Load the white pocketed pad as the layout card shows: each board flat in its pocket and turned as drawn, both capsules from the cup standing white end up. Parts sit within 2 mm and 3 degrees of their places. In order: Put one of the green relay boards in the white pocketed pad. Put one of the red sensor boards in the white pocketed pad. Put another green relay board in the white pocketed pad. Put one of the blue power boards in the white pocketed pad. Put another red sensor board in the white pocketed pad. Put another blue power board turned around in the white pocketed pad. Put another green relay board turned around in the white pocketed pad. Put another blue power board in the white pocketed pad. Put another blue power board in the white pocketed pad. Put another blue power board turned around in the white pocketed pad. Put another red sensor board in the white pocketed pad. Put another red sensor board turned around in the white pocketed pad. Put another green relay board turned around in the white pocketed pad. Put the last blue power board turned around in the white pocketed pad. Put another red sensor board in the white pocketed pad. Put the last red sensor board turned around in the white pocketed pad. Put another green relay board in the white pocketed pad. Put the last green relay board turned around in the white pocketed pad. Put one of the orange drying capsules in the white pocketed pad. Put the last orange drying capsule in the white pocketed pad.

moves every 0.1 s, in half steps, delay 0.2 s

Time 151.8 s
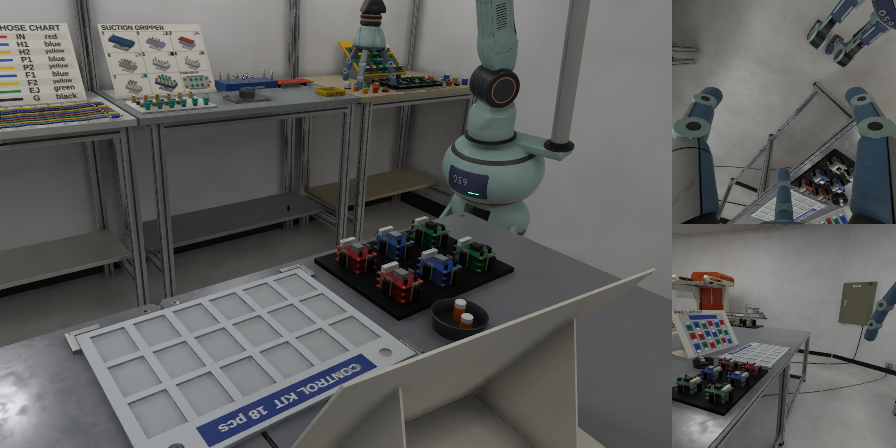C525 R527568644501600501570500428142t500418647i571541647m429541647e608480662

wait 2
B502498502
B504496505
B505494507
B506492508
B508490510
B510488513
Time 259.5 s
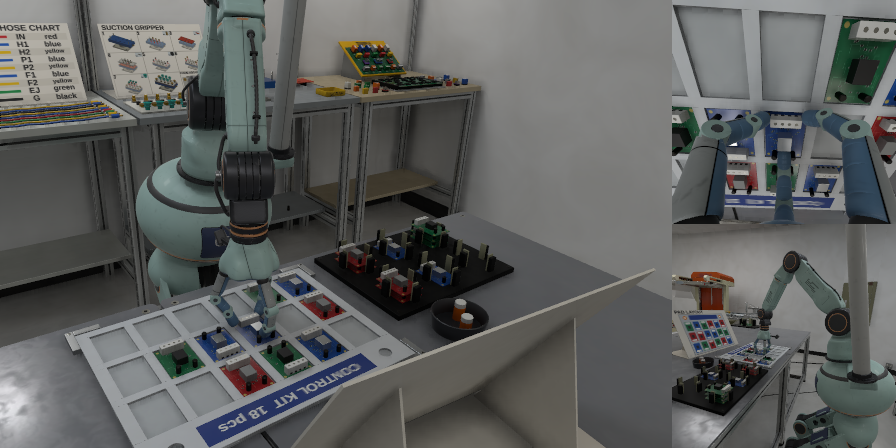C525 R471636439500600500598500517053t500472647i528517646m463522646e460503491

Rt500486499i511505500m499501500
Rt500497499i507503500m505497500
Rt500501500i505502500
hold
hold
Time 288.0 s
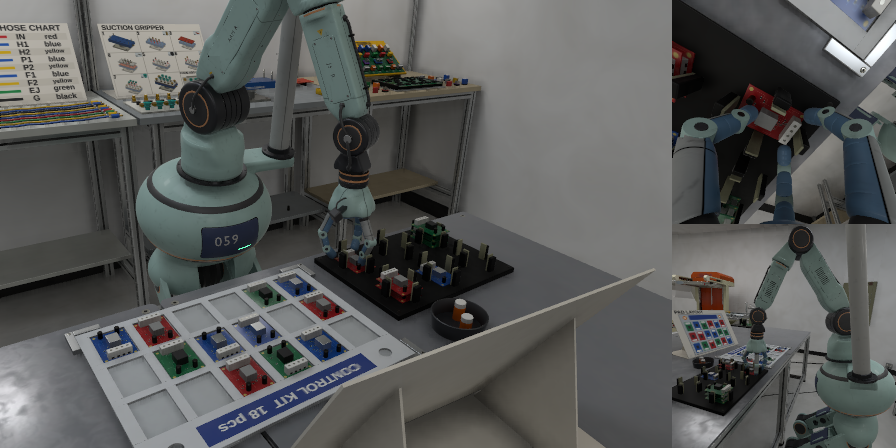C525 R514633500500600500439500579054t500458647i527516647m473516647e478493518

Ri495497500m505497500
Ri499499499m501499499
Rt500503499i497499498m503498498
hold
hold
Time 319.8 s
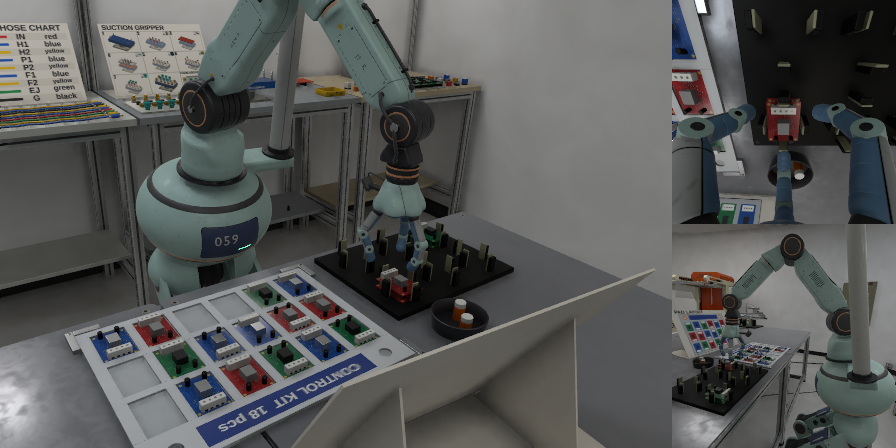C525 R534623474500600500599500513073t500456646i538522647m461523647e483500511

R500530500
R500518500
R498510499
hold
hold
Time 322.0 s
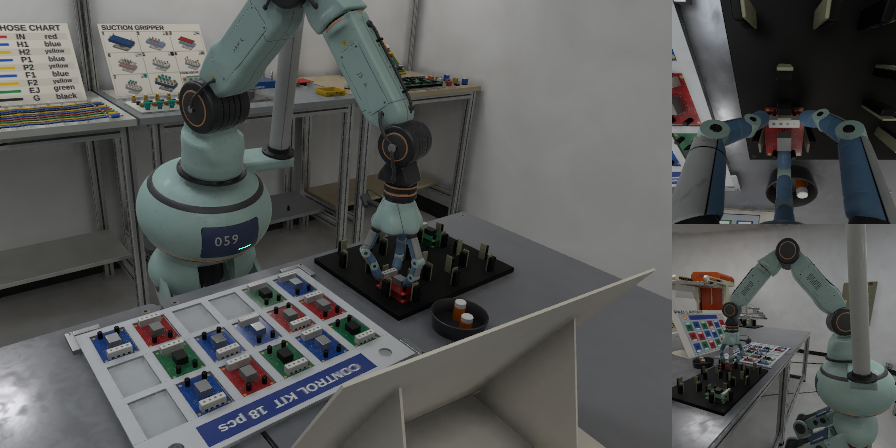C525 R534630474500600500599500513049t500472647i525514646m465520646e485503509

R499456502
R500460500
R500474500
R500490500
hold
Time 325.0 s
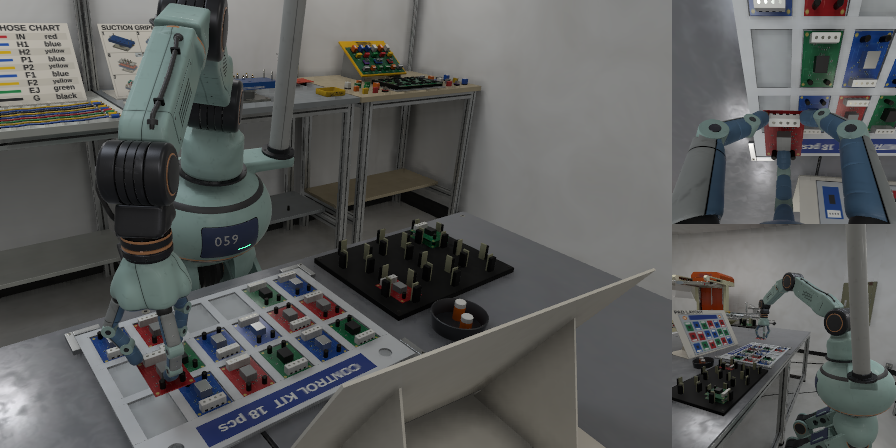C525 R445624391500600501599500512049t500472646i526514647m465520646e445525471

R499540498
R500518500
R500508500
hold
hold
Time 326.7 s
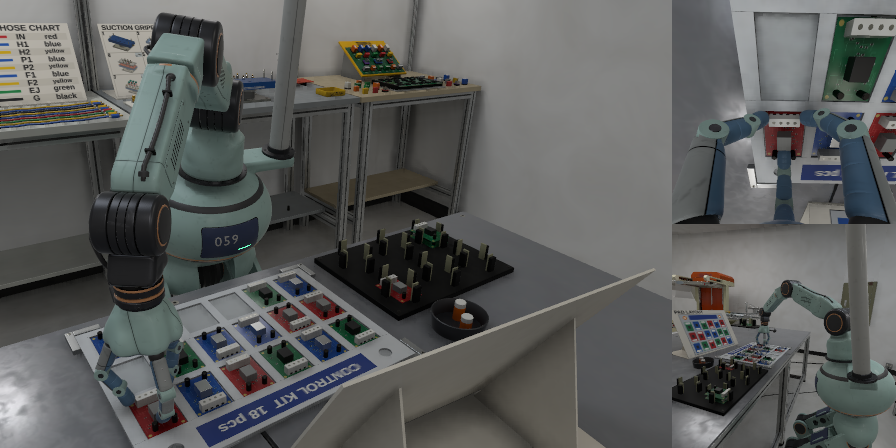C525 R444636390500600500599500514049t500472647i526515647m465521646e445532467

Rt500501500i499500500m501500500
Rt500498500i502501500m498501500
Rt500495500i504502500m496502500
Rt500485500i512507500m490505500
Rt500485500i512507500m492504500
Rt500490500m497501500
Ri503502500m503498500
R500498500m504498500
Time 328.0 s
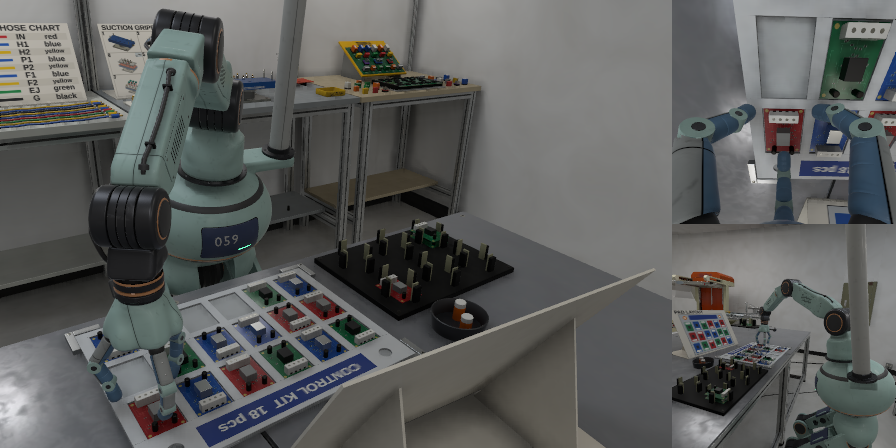C525 R444631391500600500599500515073t500456647i538522647m461522647e445528469

R556444552502458501500
R572466571502448501500
R582484580500442500500
R587494584500438500500
R589498584502438501500
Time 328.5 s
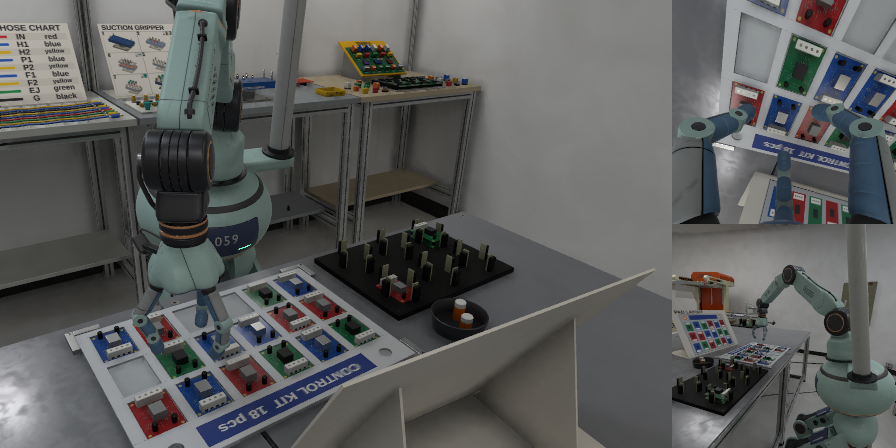C525 R463619408500600499581500559073t500456647i538522647m461522647e453512481

R587500584502440501500
R589500586502438501500
R587500586500440500500
R587500584501440498500
R587500584502440501500
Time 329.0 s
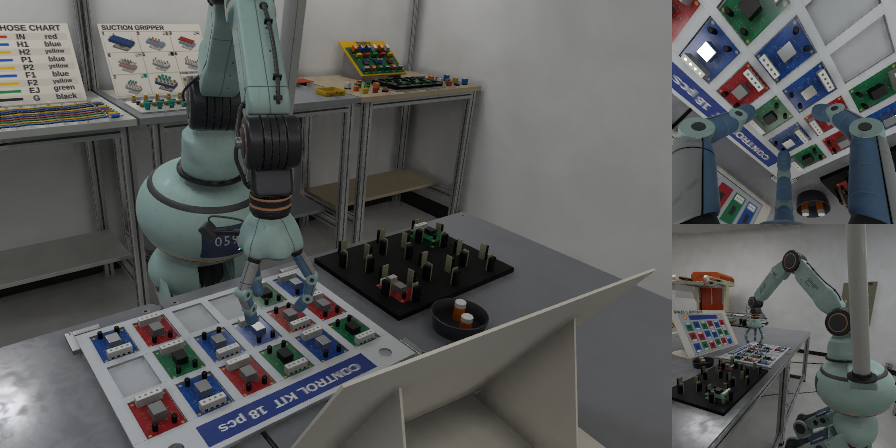C525 R486619429500600499540501592073t500456647i538522647m461522647e463502494

R589500584502440501500
R587500584501440498500
R585502583501440498500
R589500584502440501500
R587500584502442501500
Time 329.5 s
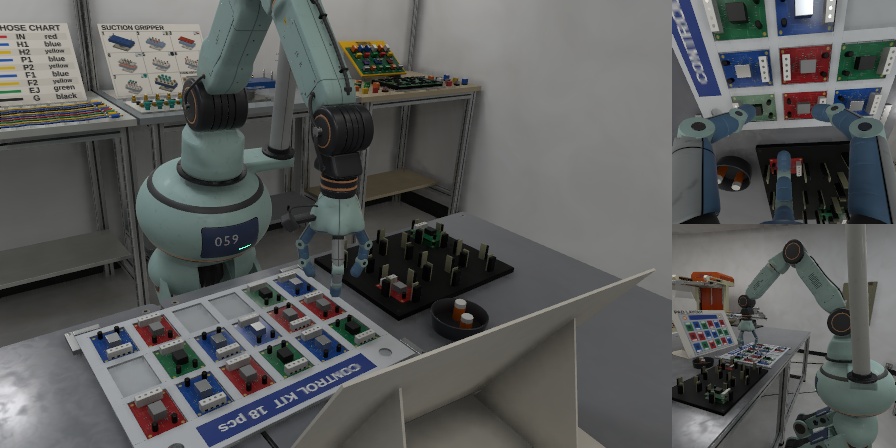C525 R513619454500600499477501597073t500456647i538522647m461522647e472497505

R585502583502446499500
R574502572501456498500
R558504555501472498500
R538506535501484498500
R518504517
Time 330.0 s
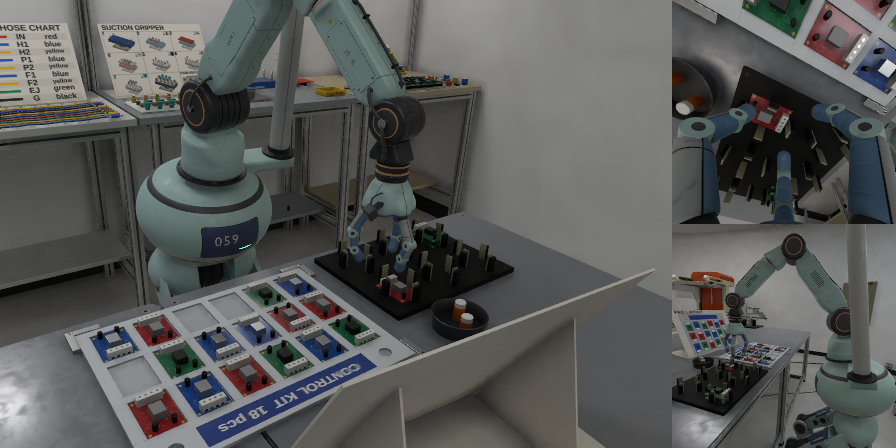C525 R531619472500600499442500581073t500456647i538522647m461522647e480498512

R505502505
hold
R500502500502500501500
hold
hold
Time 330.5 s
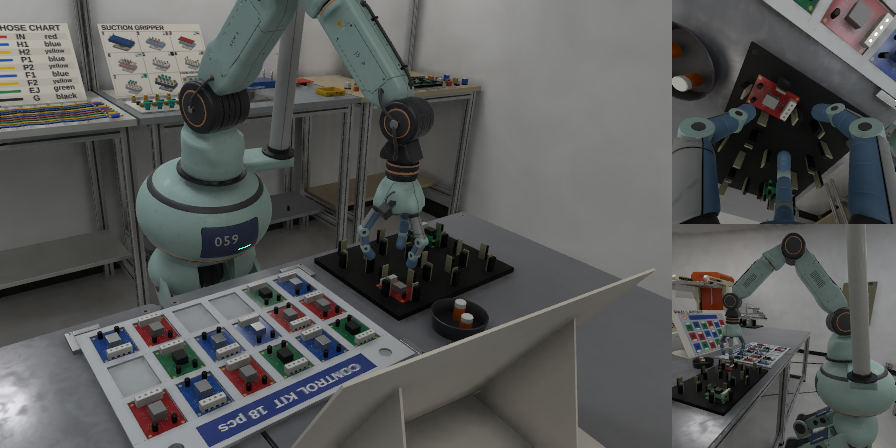C525 R534620475500600500439500579073t500456647i538522647m461522647e482498512

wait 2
R501504498
R499514498
R498524499
R500534500
R501540498
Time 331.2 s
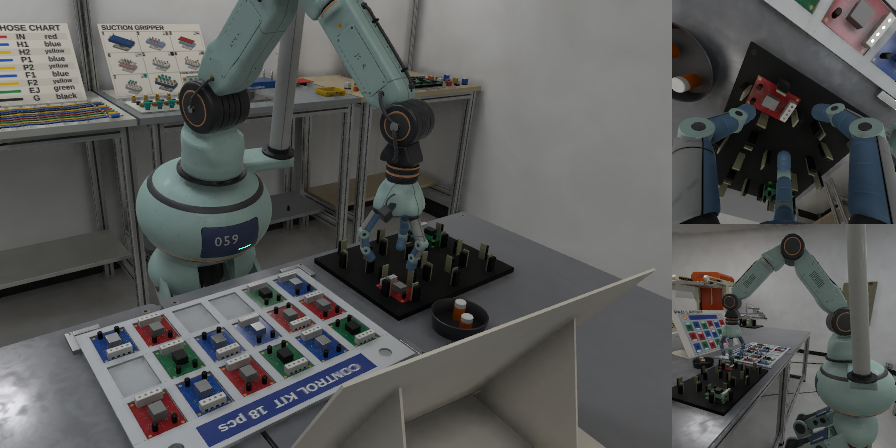C525 R534622474500600500439500579073t500456647i538522647m461522647e483500511

R500540500
R500534500
R500526500
R500514500
R500506500
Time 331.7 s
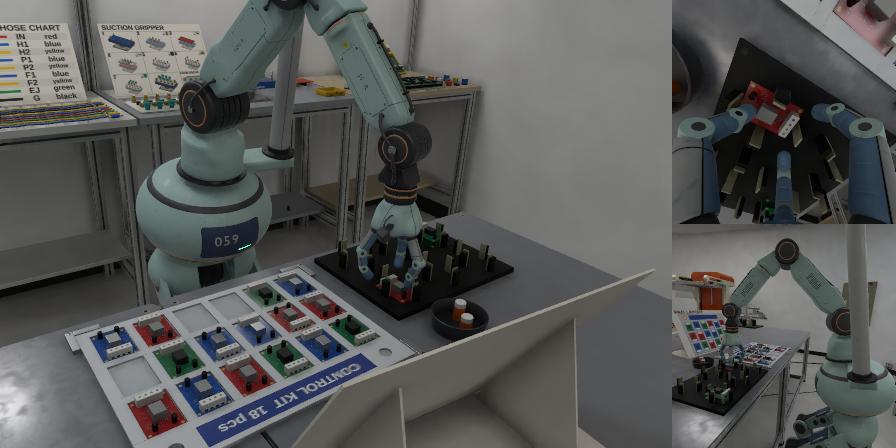C525 R534633474500600500439500579073t500456647i538522647m461522647e487505508

hold
R500502500
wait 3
Rt500505500i495497500m504498500
hold
Rt500505500i495497500m504498500
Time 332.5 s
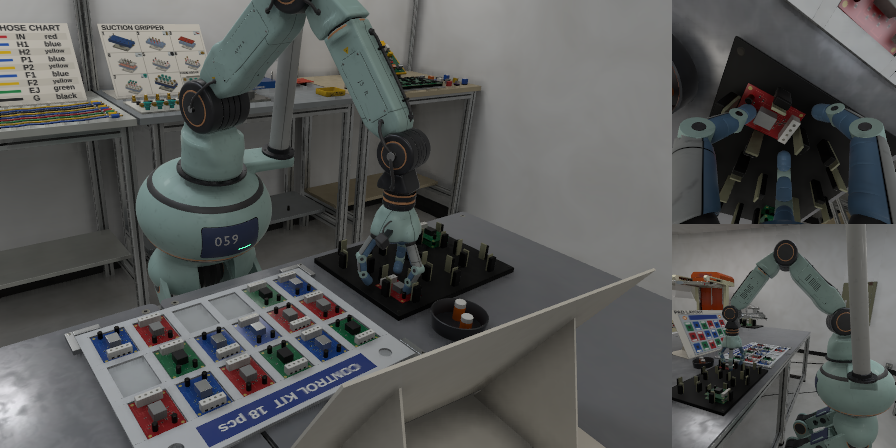C525 R534634474500600500439500579071t500457647i537521647m462522647e487505508

Rt500501500i495497500m504497500
Ri495497500m504497500
Ri495497500m504497500
Ri495497500m505498500
Ri495497500m505498500
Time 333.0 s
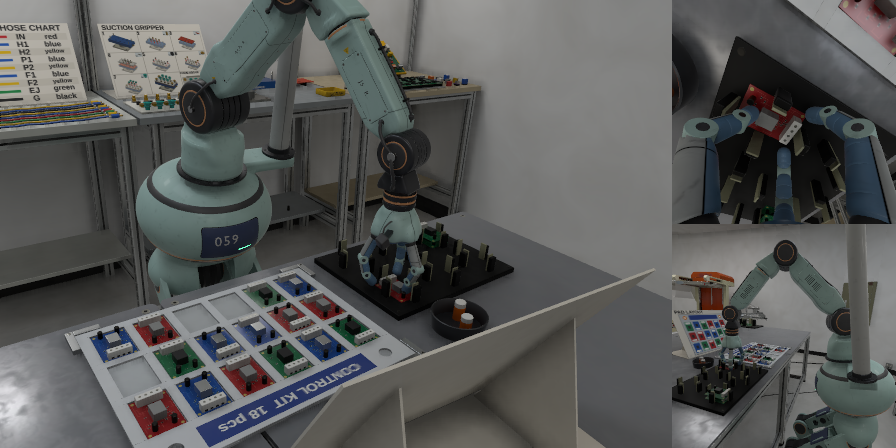C525 R534634474500600500439500579058t500459647i529517647m468518647e487505508

Ri495497500m505498500
Ri495497500m504497500
Ri494497500m504497500
Ri499499499m504497500
R500498500t500504499i496498498m503499499
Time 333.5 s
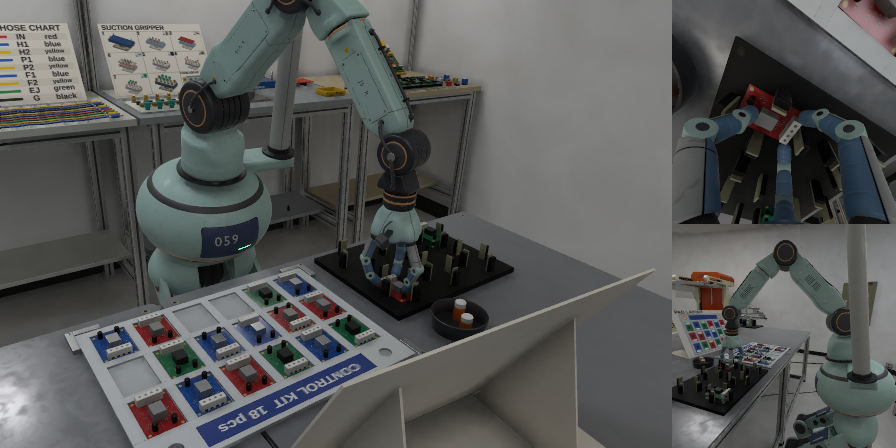C525 R534634474500600500439500579049t500459647i523513648m474515647e487505508

R500496500
R500484500
R500462500
R499448502
R499442502
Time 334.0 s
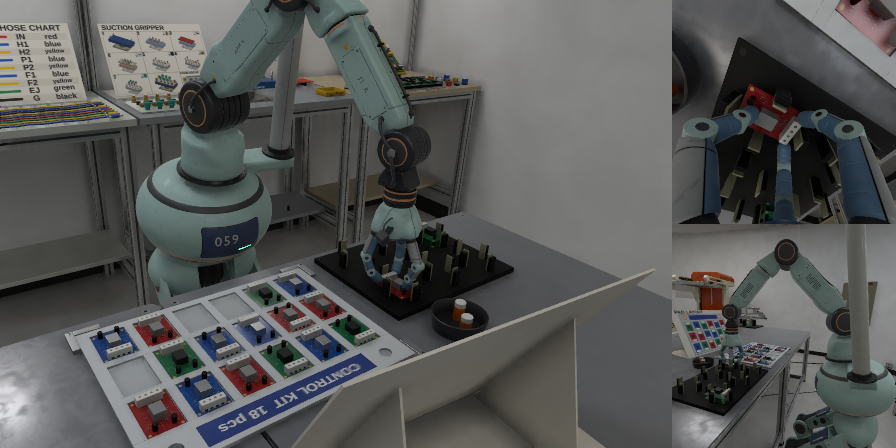C525 R534628474500600500439500579048t500460647i523513647m474515647e485503509

R500454500
R500476500
hold
hold
hold
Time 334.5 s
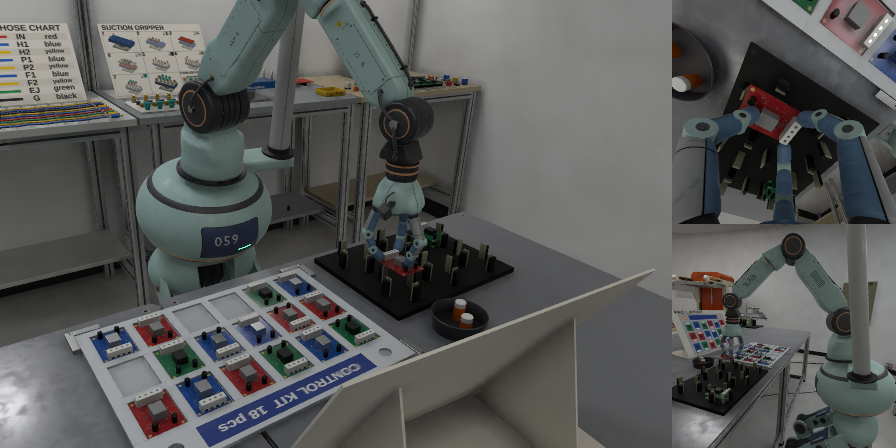C525 R534620474500600500439500579048t500460646i523513647m474515647e481498512

R497498497500506500500
R489498495500518500500
R472496490500540500500
R455494484500564500500
R440494478500584500500t500502500i496499499m504498499
R428498474500598500500
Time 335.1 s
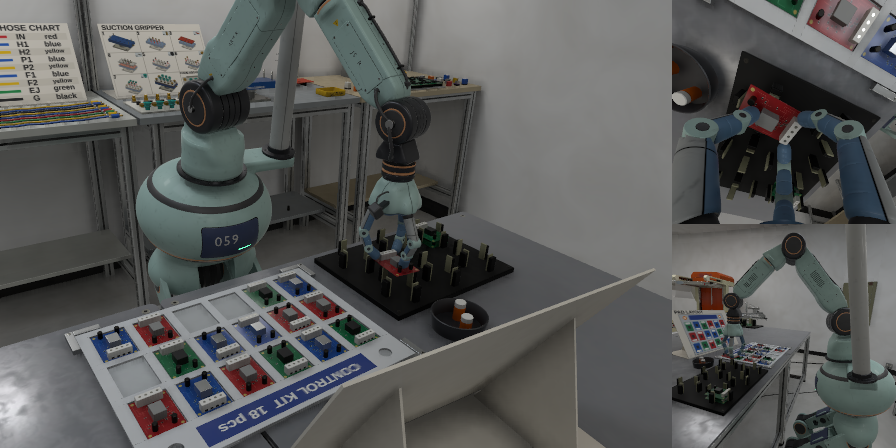C525 R528619472500600500465500594048t500461646i523513647m474515647e478496512

R426500474500600500500
R425500471502602501500
R423500471502604501500
R421500470499602502500
R423500471499602502500
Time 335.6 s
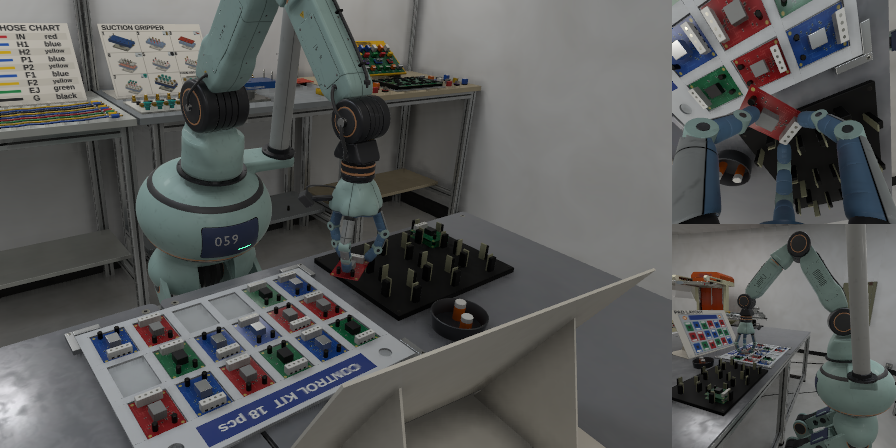C525 R508619465501600501557499582048t500460647i523513647m474515647e469492511

R424500473500602500500
R422500473500602500500
R423500471502602501500
R425500471502600501500
R423500471499602502500
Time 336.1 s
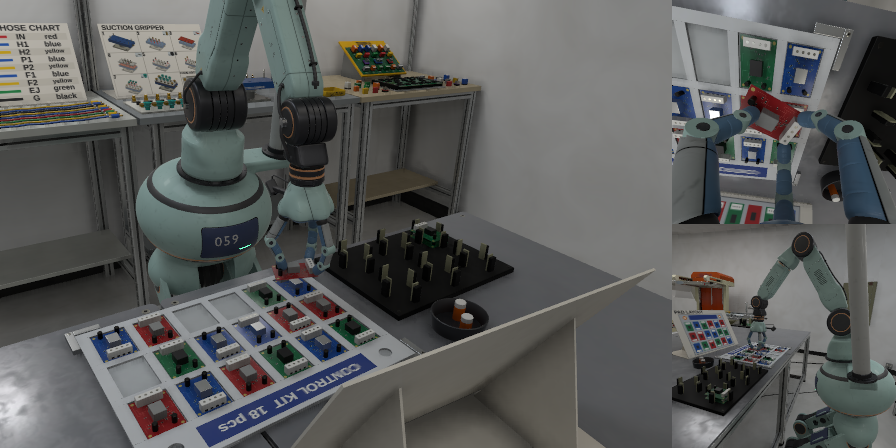C525 R486619458501600500600499499048t500460647i523513647m474515647e461490510

R424500473499596502500
R426504474500586500500
R442518478500562500500
R459534485499538502500
R477550492499518502500
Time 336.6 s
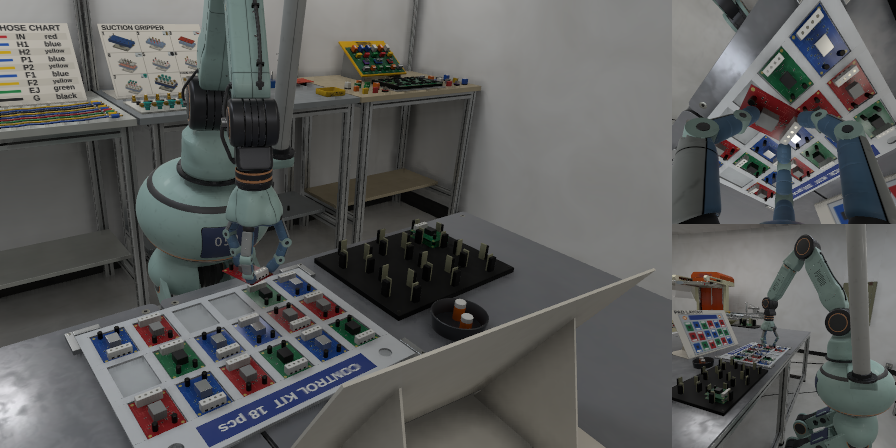C525 R468620451501600500571499429048t500460647i523513647m474515647e455491506

R491556495
R497544497
R500526500
hold
R500502500
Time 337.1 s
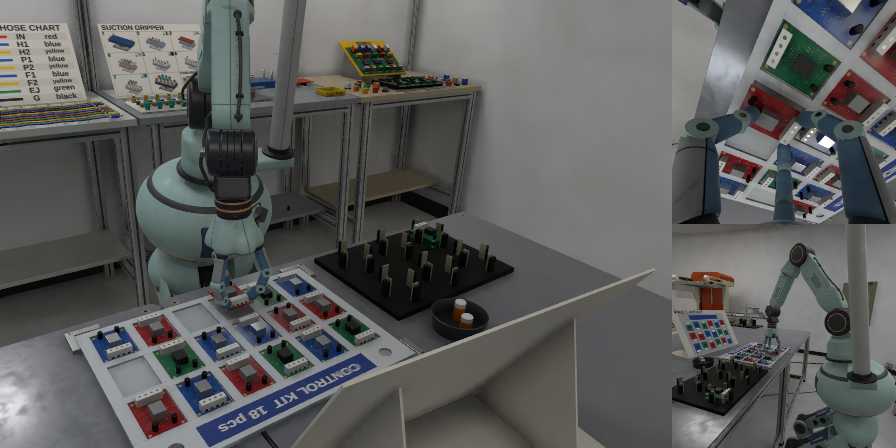C525 R463632450500600500561500421048t500460647i523513647m474515647e456496498

hold
hold
R502502501
R502504501
R502508501
R500510500
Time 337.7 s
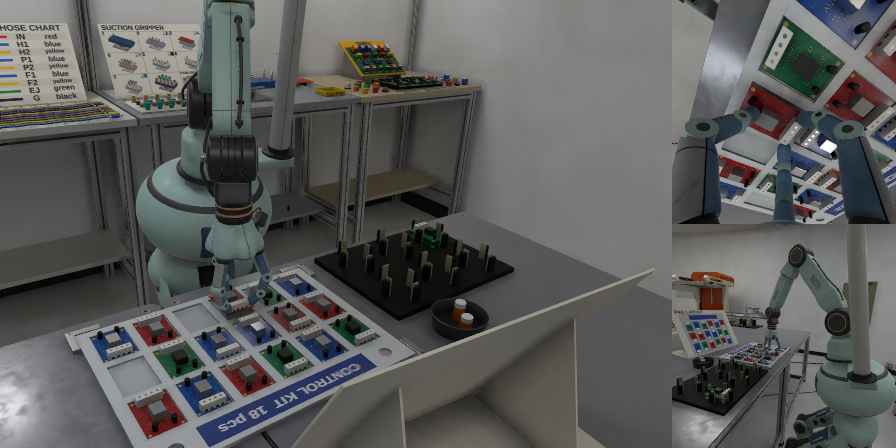C525 R464633450500600500562500421048t500460647i523513647m474515647e456497497

R500512500
R500510500
R500506500
hold
R500502500
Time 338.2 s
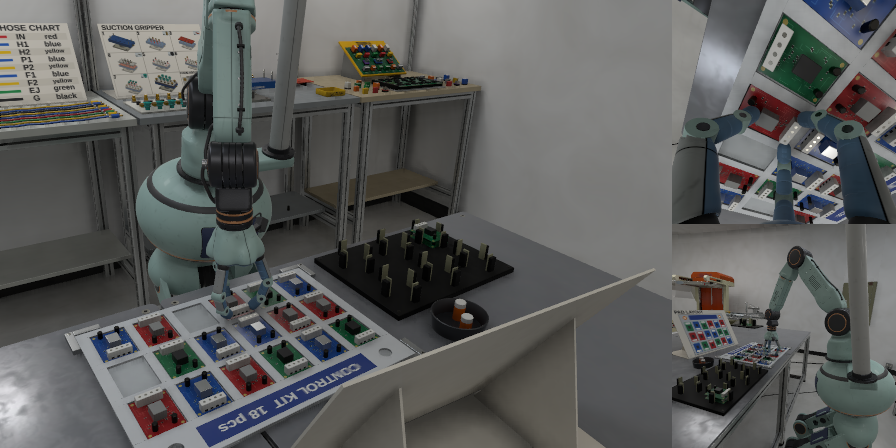C525 R464636450500600500562500421048t500460647i523513647m474515647e457498495

hold
R500500500
hold
Rt500501500i498499500m503498499
Ri499500500m501499500
Rt500499500i501501500m499501500
Rt500497500i503502500m497502500
Rt500494500i505503500m495503500
Rt500491500i517510500m488507500
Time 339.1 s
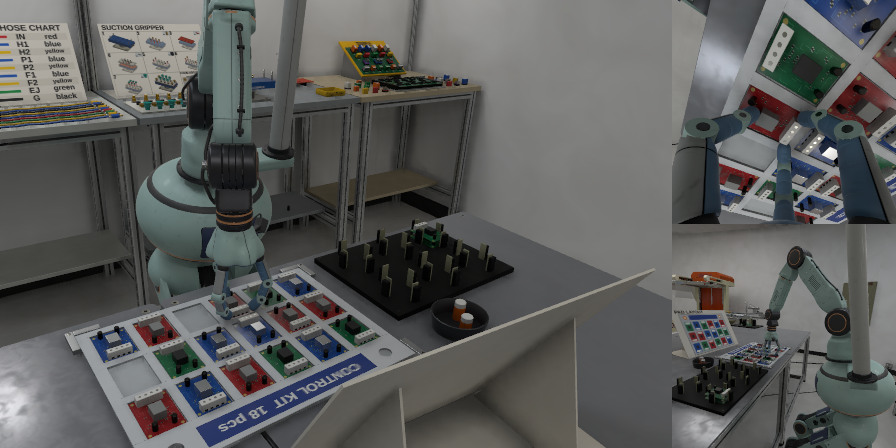C525 R464636450500600500562500421051t500459647i524514647m472516647e457498495

Rt500496500i519511499m490506500
Rt500501500i517510498m493504500
Ri508505499
R500496500i499499500
R500488500i495497501
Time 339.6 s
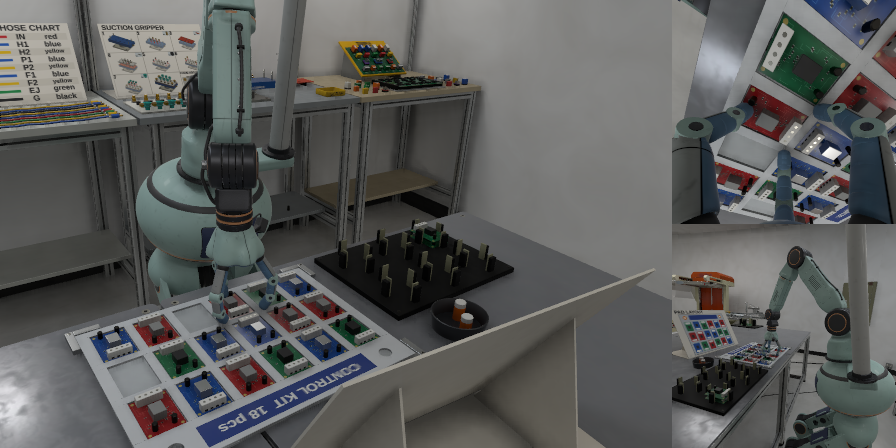C525 R464636450500600500562500421078t500455647i544525646m462522647e457498495

R503468503500498500500
R510448509500496500500
R526436526500490500500
R546438544502482501500
R568456562502476501500
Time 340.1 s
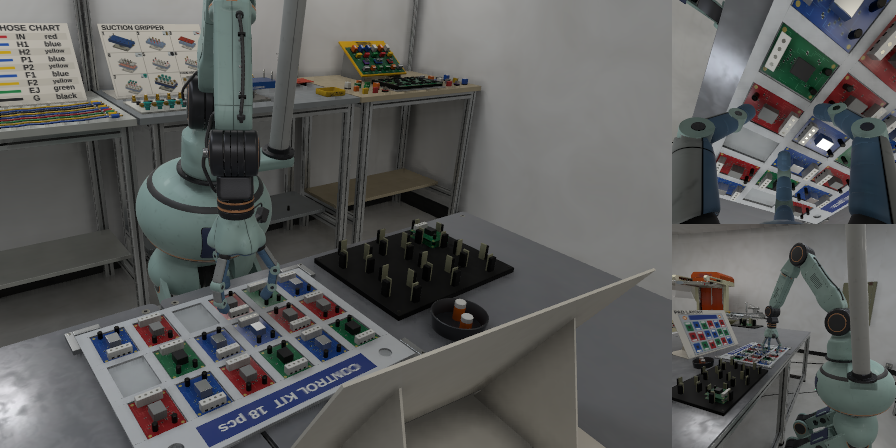C525 R465627451500600499564500423074t500455647i539523647m461523647e456492504

R582476572500474500500
R590490580500470500500
R592498583502470499500
R590502582502470499500
R594502583502470499500
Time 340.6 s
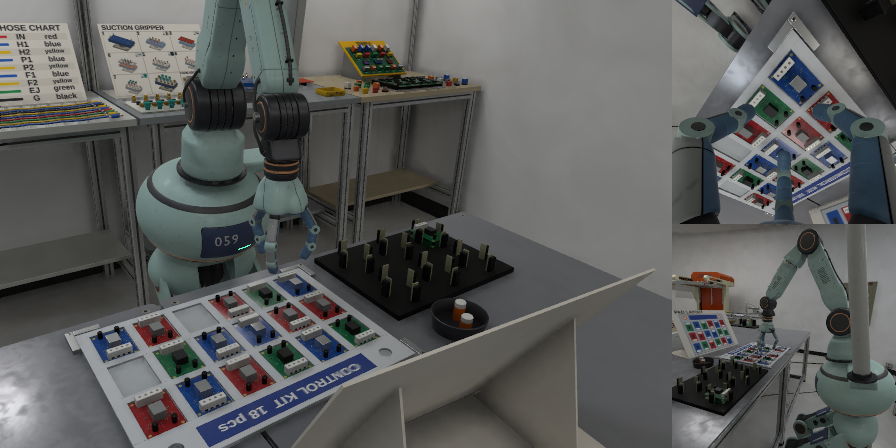C525 R488619471499600499582500443074t500455647i539523647m461523647e460487517

R592500583502472499500
R592500583501472498500
R595502584501470498500
R594502583502470499500
R591502585502470499500
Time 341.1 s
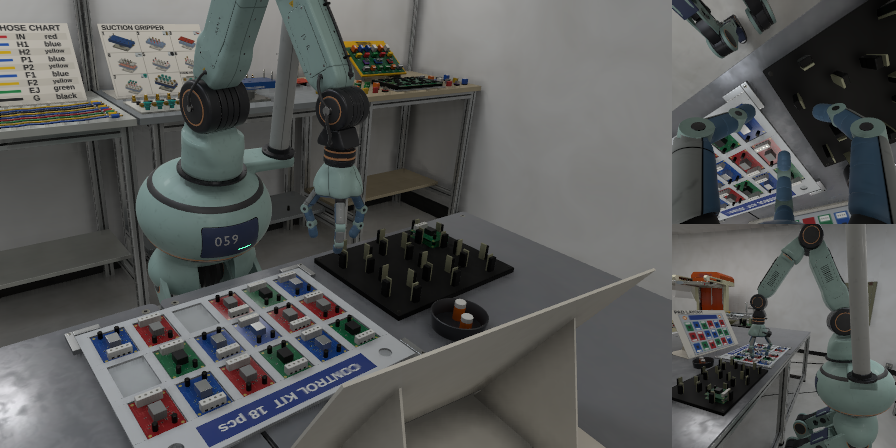C525 R511619491499600499594500465074t500455647i539523647m461523647e469487523

R594500583502470499500
R594500583502470499500
R594502583502470499500
R592502583502470499500
R590502580501472498500
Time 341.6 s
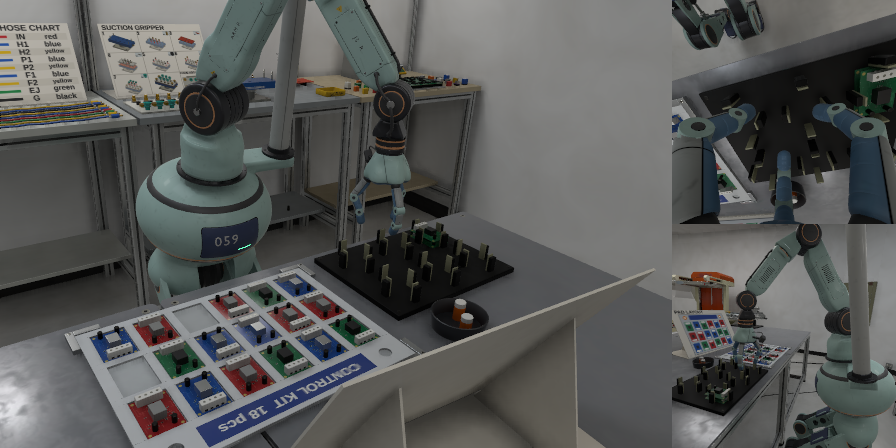C525 R537619514499600499600501492074t500455647i539523647m461523647e482491528

R577504568501480498500
R562506556502486499500
R538506535502492499500
R516506517
R507504506
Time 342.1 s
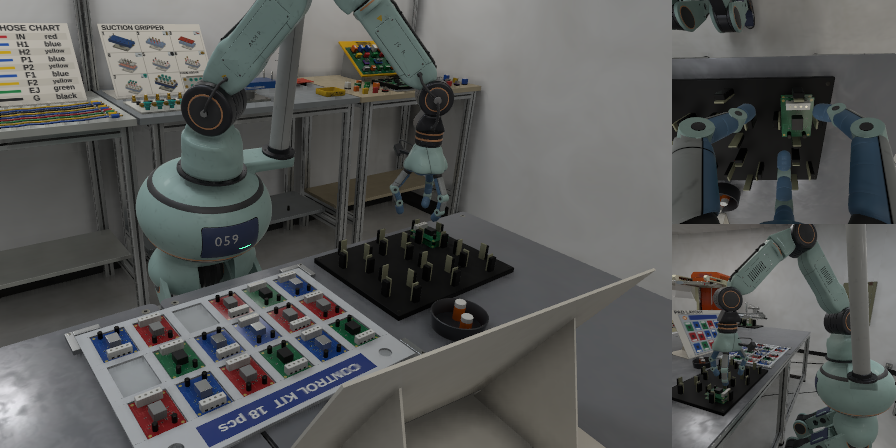C525 R557620532499600500599501512074t500455647i539523647m461523647e494498534

hold
hold
hold
R500502500
R500506500
R500516500
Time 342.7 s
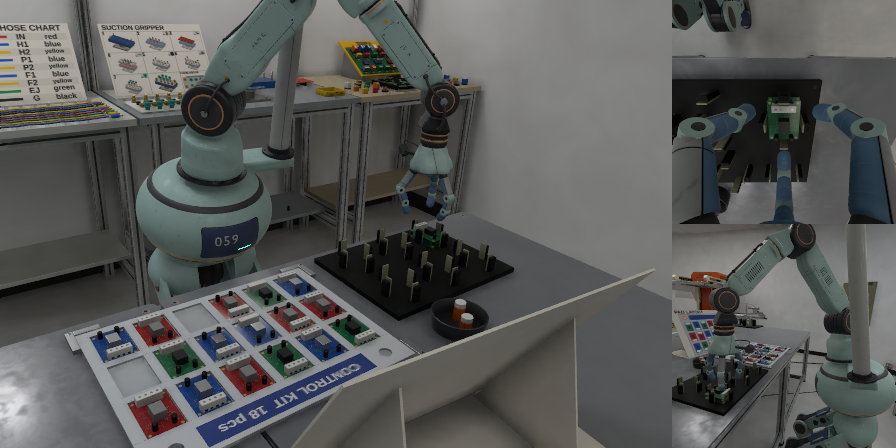C525 R558621533500600500599500512074t500455647i539523647m461523647e494498534

R500524500
R500532500
R500534500
R500526500
R500518500
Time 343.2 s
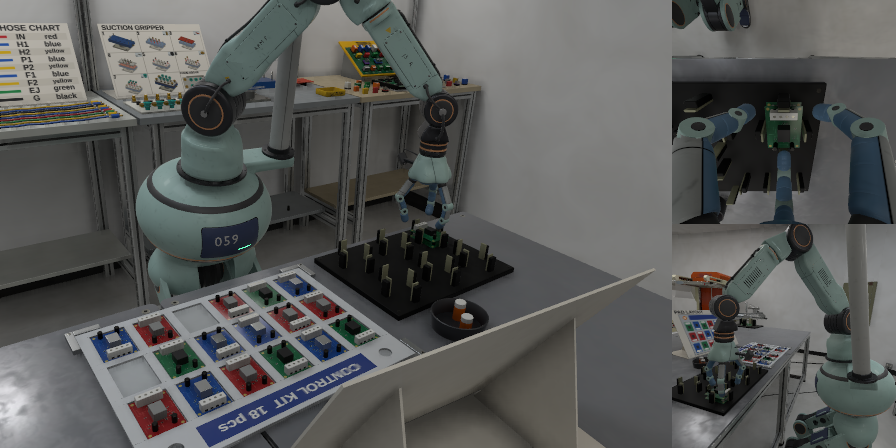C525 R558627533500600500599500513074t500455647i539523647m461523647e498501534

R500512500
R500504500
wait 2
Rt500505500i496497500m505497500
hold
Rt500505500i496497500
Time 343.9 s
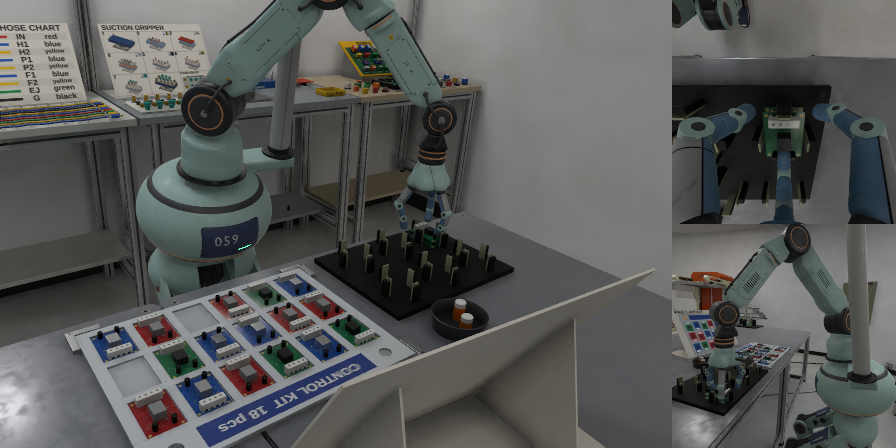C525 R558630533500600500599500512073t500455647i539522647m462522647e499503534

Rt500506500i495498500m505497500
Rt500506500i495498500m500499500
Rt500506500i495498500
Rt500506500i495497500
Rt500506500i495497500
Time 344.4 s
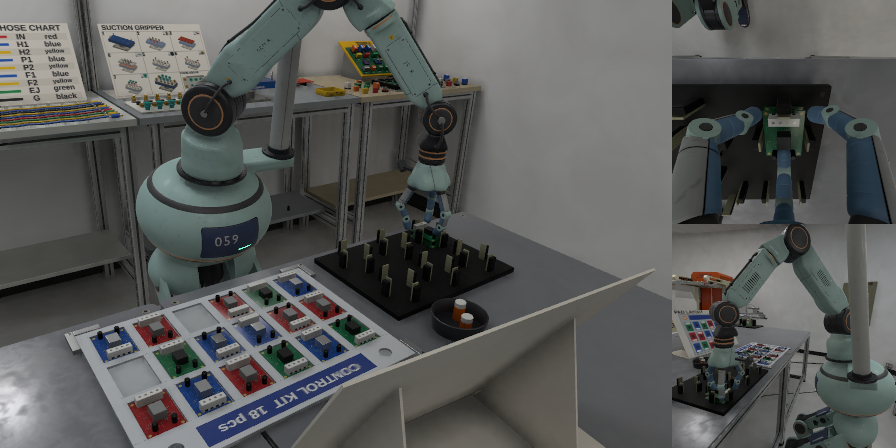C525 R558630533500600500599500512059t500465647i532519647m465520647e499503534

Rt500506500i495497500
Rt500506500i495497500
Rt500506500i495497500
R500498500t500502499i498499499m503499499
R500492500t500502498i497498498m505497498
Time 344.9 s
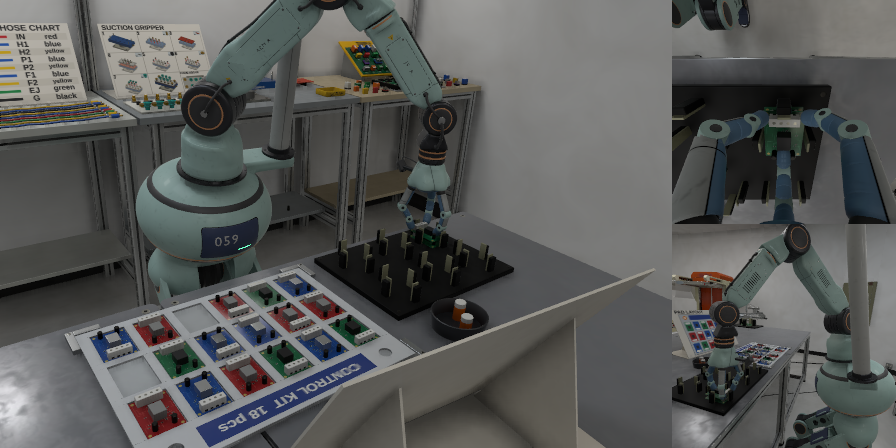C525 R558630533500600500599500512049t500473647i525515647m464520647e499503534

R500474500i497497498
R500458500t500503499m504498499
R498458501i497498499
R499466502
R500482500
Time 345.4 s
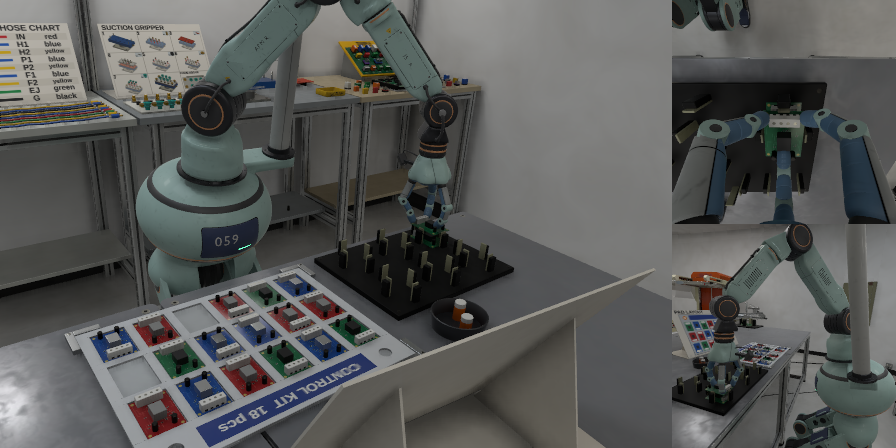C525 R558623533500600500599500512048t500473647i525515646m466520646e495499534

hold
hold
hold
R495500497
R487498488
R468496473
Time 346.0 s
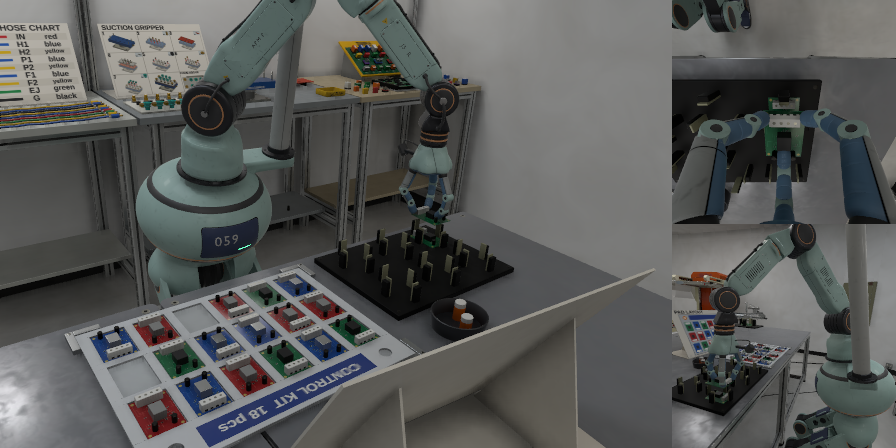C525 R558620533500600500599500512048t500473647i525515646m466520646e494498534

R446494456500498500500
R426494443
R411498430
R404500424
R404500424
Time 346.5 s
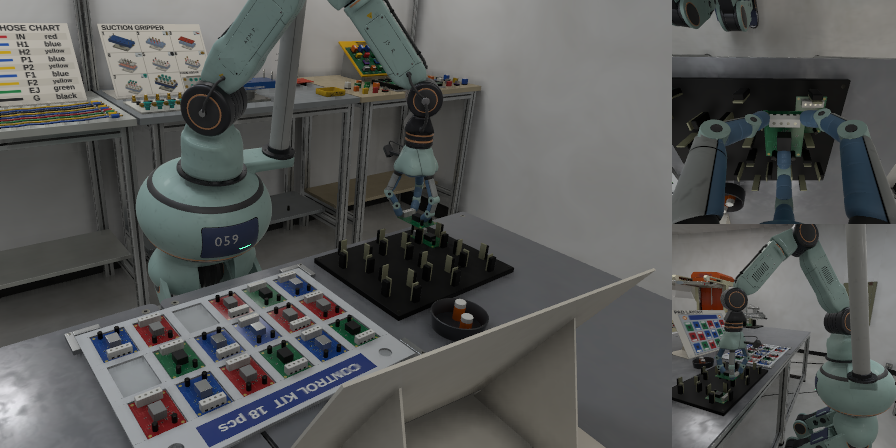C525 R541619520500600500599500513048t500473647i525515646m466520646e483492529

R406500427m503497500
R402500424498500501500
R404500424
R404500424
R404500424
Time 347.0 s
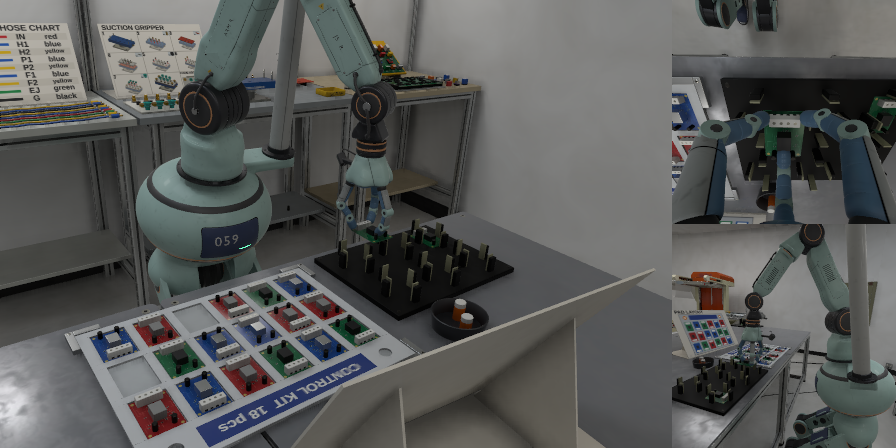C525 R517619502501600500599499513048t500473647i525515646m465519647e468486525

R404500424
R405500423
R403500422
R402500424
R402500424
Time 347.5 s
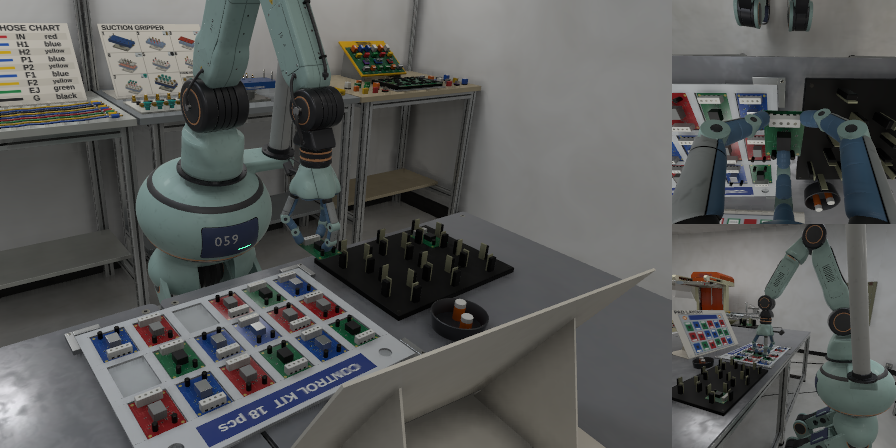C525 R488619479501600501599499513048t500473647i525515646m465519647e459485521

R403500422497498503500
R403500422
R404500424
R406502425499500502500
R417510432
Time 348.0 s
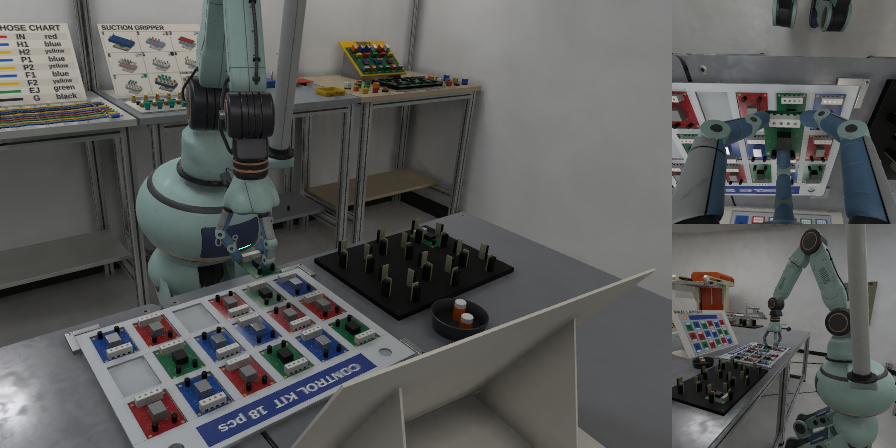C525 R461619459501600500599499514048t500473647i525515646m465519647e452487512

R431520442
R453538460
R477552479
R490552489
R499538498
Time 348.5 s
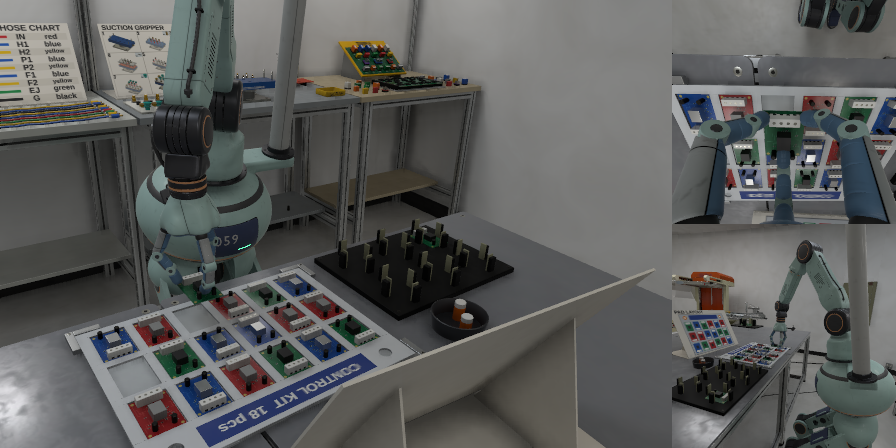C525 R444627447501600501599499514048t500473647i525515646m465519647e448494499

R500520500
R500508500
hold
hold
R501500502
